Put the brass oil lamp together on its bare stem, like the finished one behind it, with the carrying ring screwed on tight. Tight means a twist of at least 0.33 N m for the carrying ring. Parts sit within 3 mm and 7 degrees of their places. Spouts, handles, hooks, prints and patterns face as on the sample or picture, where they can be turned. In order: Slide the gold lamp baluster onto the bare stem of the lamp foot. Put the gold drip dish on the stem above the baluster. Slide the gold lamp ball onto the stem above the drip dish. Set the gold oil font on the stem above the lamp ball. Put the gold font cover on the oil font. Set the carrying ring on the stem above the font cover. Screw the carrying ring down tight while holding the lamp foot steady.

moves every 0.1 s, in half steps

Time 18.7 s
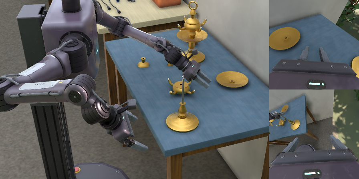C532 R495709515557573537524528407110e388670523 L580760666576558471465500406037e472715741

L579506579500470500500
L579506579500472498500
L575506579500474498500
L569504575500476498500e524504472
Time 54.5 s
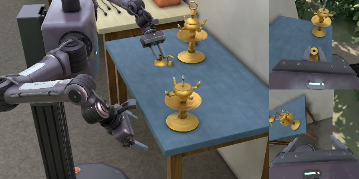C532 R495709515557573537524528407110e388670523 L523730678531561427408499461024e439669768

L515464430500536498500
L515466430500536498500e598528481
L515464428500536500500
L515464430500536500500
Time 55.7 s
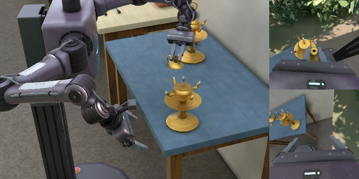C532 R495710515557573537524528407110e388670523 L535708632467562428409500541024e500670733

L511474454500526498500e539434422
L506480472500518500500
L502490490498508500500
hold
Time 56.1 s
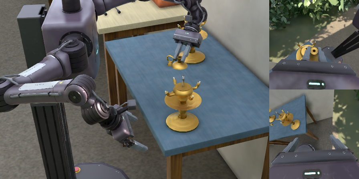C532 R494710515557573537524528407110e388670523 L537704625458562434416500554024e506660721

hold
L496498502
L496498496
L500500482
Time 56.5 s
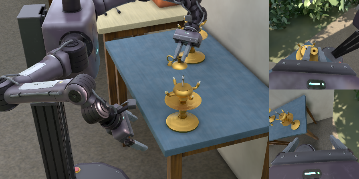C532 R495709515557573537524528407110e388670523 L537704625458561433415500553024e506660721

L504500468
L507502452
L509504444500502500500
L507512458
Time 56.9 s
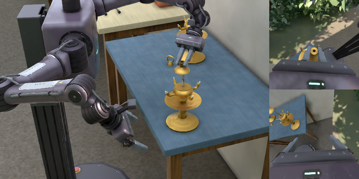C532 R495709515557573537524528407110e388670523 L539705615457561434416500554024e509660711

L502518478
L498522494
L498524502
L498534504
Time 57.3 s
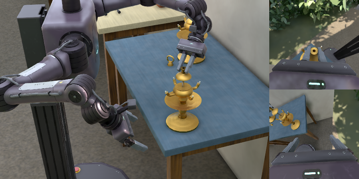C532 R494709515557573537525528407110e388670523 L540710611457561434416500554024e510662708

L496546502
L496544500
L498534502500500500517
L498522502
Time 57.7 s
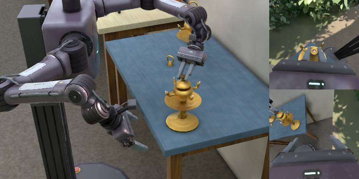C532 R495710515557573537524528407110e388670523 L540719611457561434416500554024e510666708

L496516502
L496508502
hold
L498502502
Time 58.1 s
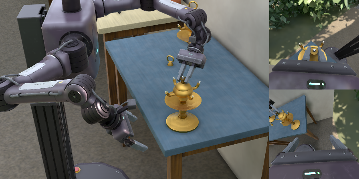C532 R494709515557573537524528407110e388670523 L539721611457561434416500554029e510667708

hold
hold
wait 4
L496498502
L494498504
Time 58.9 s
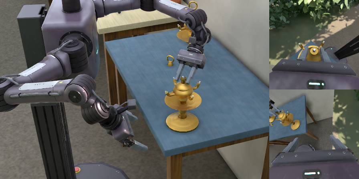C532 R495710515557573537524528407110e388670523 L539722611457561434416500554041e510668708

hold
hold
hold
R508498510500494498481 L506488514
R520498520500488498460 L514476528500498500500
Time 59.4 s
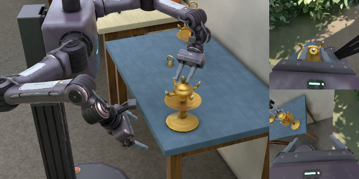C532 R495709515557573538526528408110e389670523 L540721612457561434416500554041e510667709

R534500532500482496460 L519470546500496500500
R545500543498476494460 L519474560500492500491
R549498549498472492460 L511490574500484500500
R549496551498470492460 L499512586500474500500
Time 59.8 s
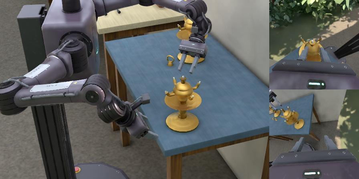C532 R505710524552571547543526414070e397669517 L544716625462562431412500548041e507665719

R547496555498470492463 L493526596500468500500
R545494555498470492500 L491530598500466500500
R543494555498470492500e566502471 L489532598500466500500
R541494554496472494500e568502473 L491532598500466500500
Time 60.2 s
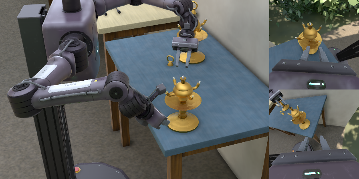C532 R516709535544569558563522426033e410668510 L542723646481562424403500524032e493674743

R537492554494472494500e568500477 L491532600500464500500
R537490556494470492500 L491534602500464500500
R533490558494470492500 L491534602500466500500
R531490558494472492500 L491532602500466500500
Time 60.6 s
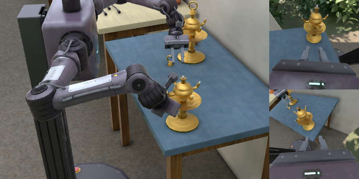C532 R524708548533570563580515441033e425668506 L541730668502562421400500497032e472677759

R529490558494472492500 L491534602500466500500
R525492558492472494500 L491534602500464500500
R523490556490472494500 L491534600500464500500
R521490556490472494500 L491534602500466500500
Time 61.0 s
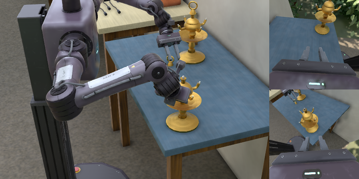C532 R531706560523572565591508460033e441668506 L539738690523562425405500470032e452675766

R519490556490472492500 L491532602500466500500
R517492556490472492500 L491532604500464500500
R515490554490472494500 L489534604500464500500
R513490552490472494500e570486521 L491534604500464498500
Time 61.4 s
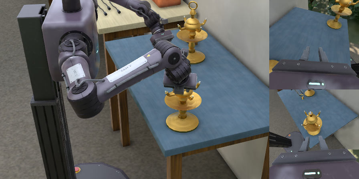C532 R535704573512576564598501480033e456668508 L537746713542562434416499446032e438669768

R511492550488472492500e564478525 L491534604500464498500
R509492548488474492500e556474523 L489532604500466500500
R506494538490480494500e544476521 L489530598500468500500
R504496526494486496500e530482514 L491526584500470500500
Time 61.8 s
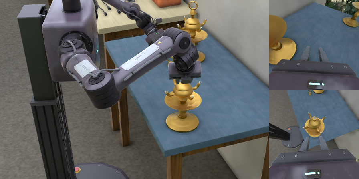C532 R538703583505581558600495499033e468663513 L535753736558562447433500426032e430666768

R500498512496492498500 L491520560500478500500
L494512540502486500500
L496504518
hold
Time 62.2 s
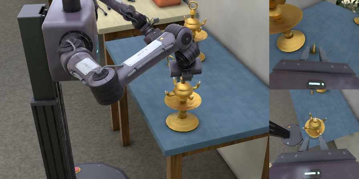C532 R538702585503582557600494503033e470661514 L534757746564562455442500418032e429665768

R498500498 L500498498
hold
hold
hold
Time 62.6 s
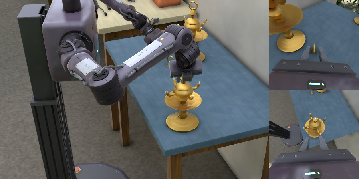C532 R538702585503582557600494503033e470661514 L534757746564562455442500418032e429665768

R496498498 L498498496
L498498494
hold
hold
hold
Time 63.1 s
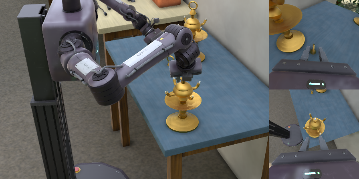C532 R538702585503582557600494503033e470661514 L534756745564562455442500418032e429665768

L506512494500498498500
L514528488
L520540484
L524542484
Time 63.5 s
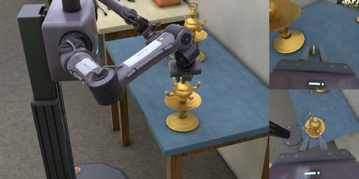C532 R538702585503582557600494503033e470661514 L537762744565562455443500418032e434668768

L518532488
L508520492500498500468
L502510496
L500504496
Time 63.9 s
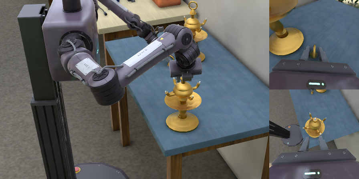C532 R538702585503582557600494503033e470661514 L540768742565562455443500418032e439672768

hold
L500498498
hold
hold
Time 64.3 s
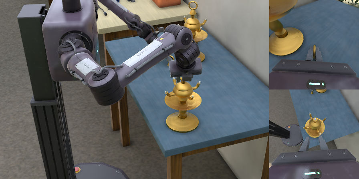C532 R538702585503582557600494503033e470661514 L541768742565562455443500418007e439672768

hold
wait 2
L498482496
L498466492
L498452476500502500500
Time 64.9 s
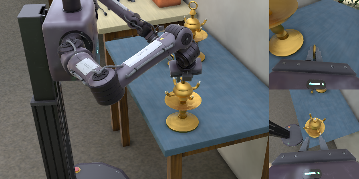C532 R538702585503582557600494503033e470661514 L541765741565562456443500418006e437670768

L501444456
L503446434500502500500
L505452416500504500500
L505454408
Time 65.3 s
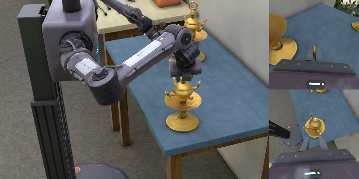C532 R538702585503582557600494503033e470661514 L542754727564562454442500419006e434668768

L505454408500504500500
L503454408
L503454408498504500500
L503454408
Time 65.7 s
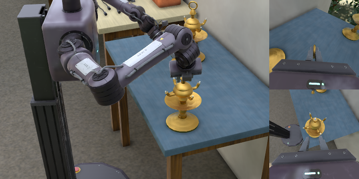C532 R538702585503582557600494503033e470661514 L543744707563562452440500420006e436669768

L505454408500502498500
L505454408500504498500
L503454408500504500500
L503454410e564518491
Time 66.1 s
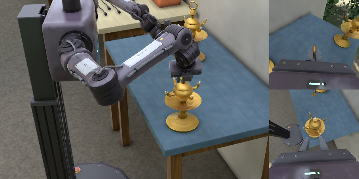C532 R538702585503582557600494503033e470661514 L545734687562561451438500422006e445673768

L503454408500502500500e572514487
L505454410500504500500e580512479
L503456410500504500500e584512473
L503454410e588508467
